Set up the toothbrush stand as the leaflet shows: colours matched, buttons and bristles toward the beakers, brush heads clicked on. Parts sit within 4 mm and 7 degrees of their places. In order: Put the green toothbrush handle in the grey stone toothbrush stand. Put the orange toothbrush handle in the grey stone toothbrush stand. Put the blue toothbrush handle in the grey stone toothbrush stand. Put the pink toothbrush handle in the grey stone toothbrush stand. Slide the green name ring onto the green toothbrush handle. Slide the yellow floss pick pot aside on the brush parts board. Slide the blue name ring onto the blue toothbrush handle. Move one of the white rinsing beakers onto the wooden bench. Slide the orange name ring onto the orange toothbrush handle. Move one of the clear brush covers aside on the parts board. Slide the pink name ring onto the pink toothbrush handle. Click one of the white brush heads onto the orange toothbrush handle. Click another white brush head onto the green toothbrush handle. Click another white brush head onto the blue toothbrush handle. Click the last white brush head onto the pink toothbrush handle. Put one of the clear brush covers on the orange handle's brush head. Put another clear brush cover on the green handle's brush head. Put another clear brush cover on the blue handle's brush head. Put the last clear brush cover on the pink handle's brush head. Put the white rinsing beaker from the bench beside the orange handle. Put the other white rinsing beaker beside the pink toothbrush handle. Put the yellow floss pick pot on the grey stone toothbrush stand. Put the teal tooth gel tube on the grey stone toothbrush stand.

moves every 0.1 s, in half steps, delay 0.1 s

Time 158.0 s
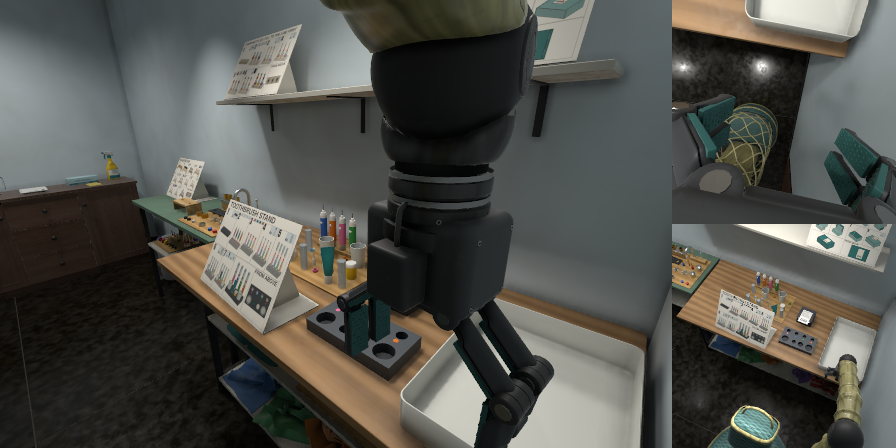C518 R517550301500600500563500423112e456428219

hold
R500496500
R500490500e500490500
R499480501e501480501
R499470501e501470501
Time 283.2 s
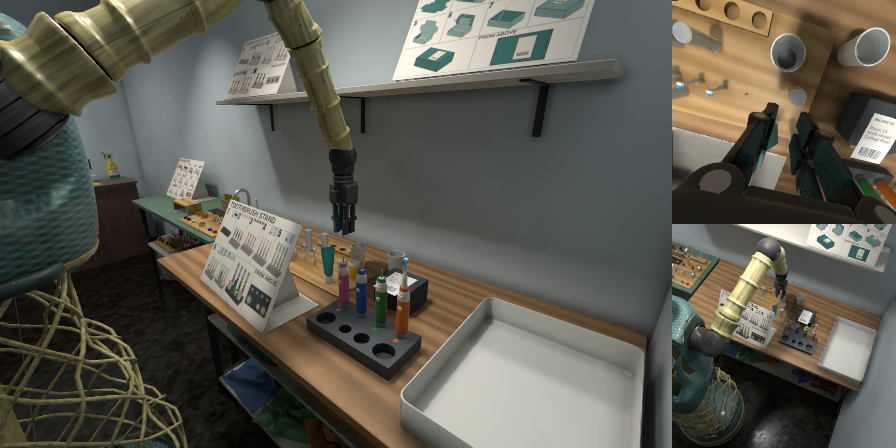C518 R498587502500600500570500428026e460427448

R429536573
R425540571501502502500
R423540568
R425538567
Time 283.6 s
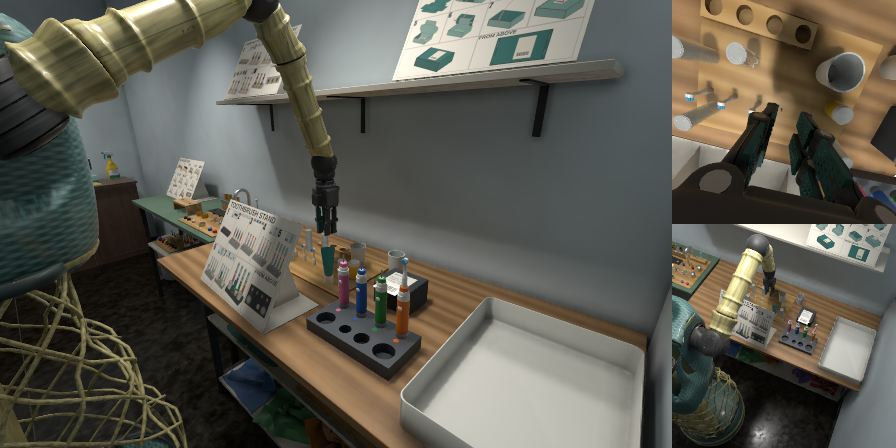C518 R484594516499600500569501428026e451434463

R431540562502502499500
R441538555
R458532538e483530531
R478524520e494522516
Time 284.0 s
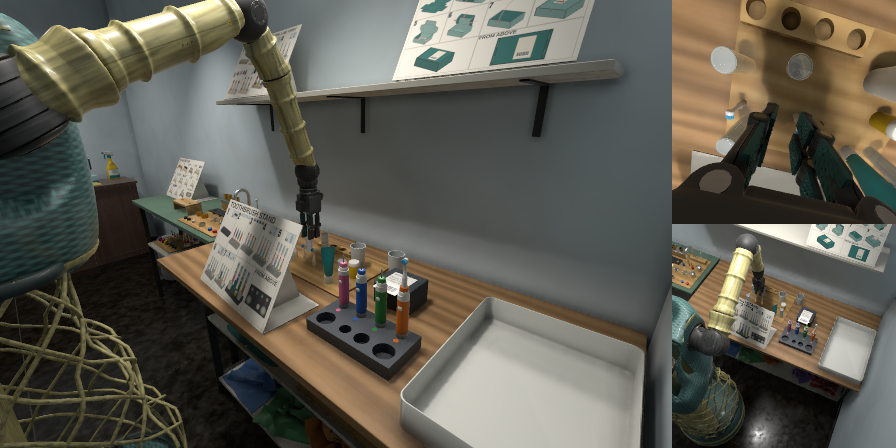C518 R469603529500600501568500427026e443441474

R493514507
hold
R498496501
hold
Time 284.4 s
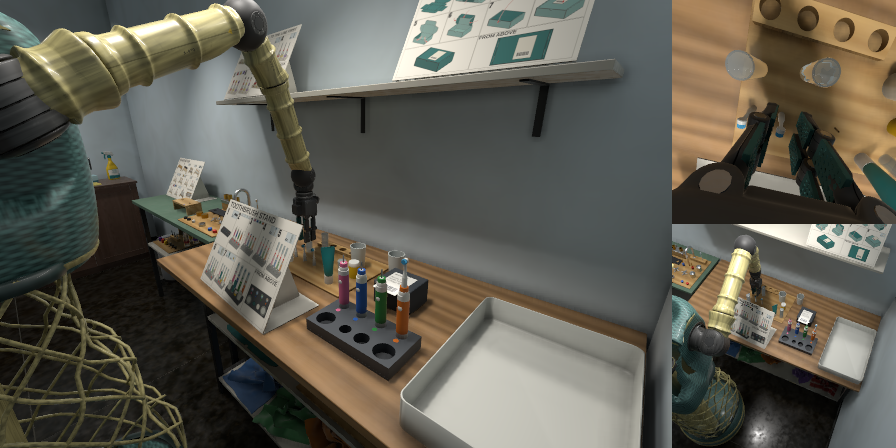C518 R468605531500600501568501427026e443443475

R500504500
R500526500
R500548500
R500560500
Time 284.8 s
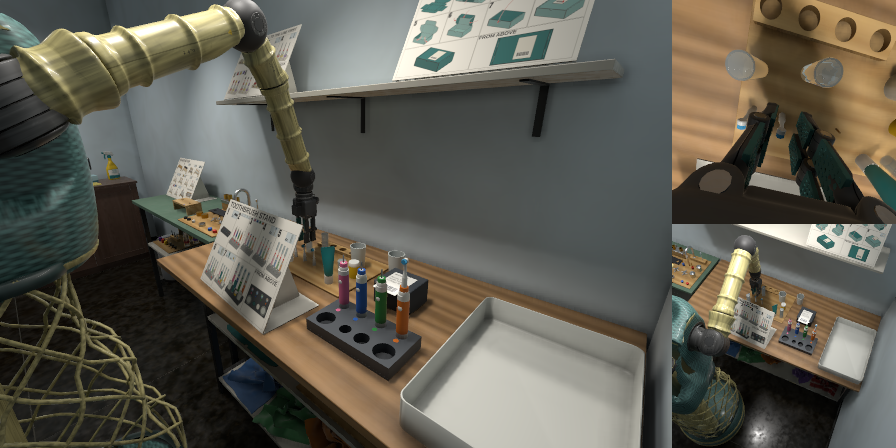C518 R468609531500600501568501427026e444447477

R500560500
R500546500
R500528500
R498510501
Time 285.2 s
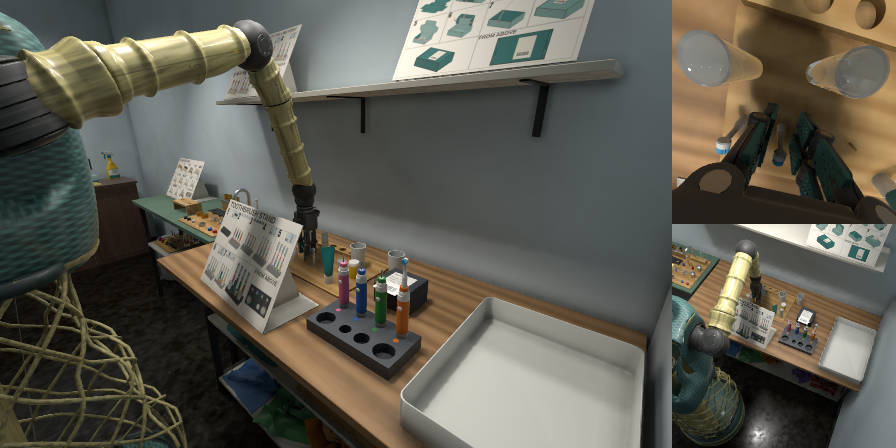C518 R468620531500600501568501427026e445456479

R497502499
hold
R500500500500500500474
hold
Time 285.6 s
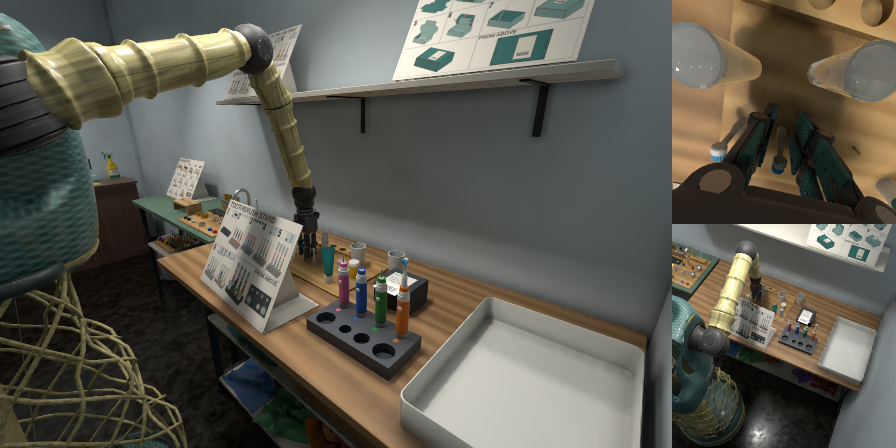C518 R468621531500600501568501427026e445456480

hold
hold
hold
hold
R500474500
